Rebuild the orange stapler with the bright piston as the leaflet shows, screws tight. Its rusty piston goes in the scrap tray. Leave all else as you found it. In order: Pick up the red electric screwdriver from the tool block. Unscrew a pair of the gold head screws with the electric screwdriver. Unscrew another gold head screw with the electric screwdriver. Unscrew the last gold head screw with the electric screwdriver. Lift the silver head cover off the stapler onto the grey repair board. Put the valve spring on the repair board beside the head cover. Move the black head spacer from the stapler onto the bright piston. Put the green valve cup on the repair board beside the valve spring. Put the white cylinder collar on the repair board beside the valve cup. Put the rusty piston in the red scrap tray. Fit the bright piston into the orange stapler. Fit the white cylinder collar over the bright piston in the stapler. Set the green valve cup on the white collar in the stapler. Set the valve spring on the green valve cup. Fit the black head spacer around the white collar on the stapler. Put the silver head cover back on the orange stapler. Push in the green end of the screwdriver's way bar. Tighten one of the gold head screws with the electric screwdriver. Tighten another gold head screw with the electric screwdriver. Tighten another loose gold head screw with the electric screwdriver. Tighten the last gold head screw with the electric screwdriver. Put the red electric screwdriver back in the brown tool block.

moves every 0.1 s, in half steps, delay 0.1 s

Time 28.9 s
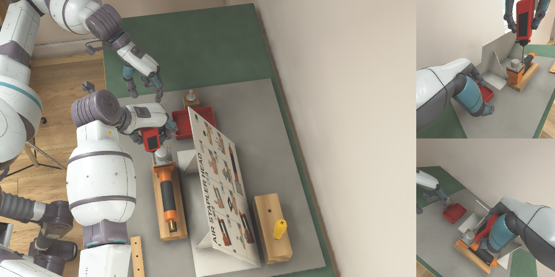C560 R471789418500600503593499537035t522529653i529584654m505585654e455760293 L462819472506594466406517531037t522481653i522403654m508446593e357816570

R503518500
hold
R502518499
R502518499
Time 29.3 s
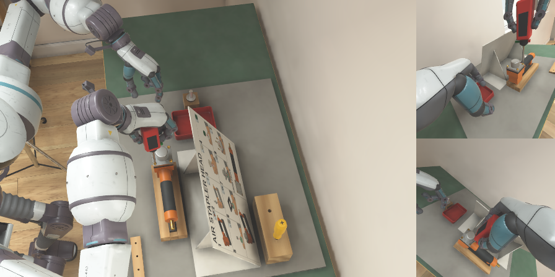C560 R471789418500600503593499537035t522529653i529584654m505585654e455760293 L462819472506594466406517531037t522481653i522403654m508446593e357816570

hold
R503518500
hold
R503518500
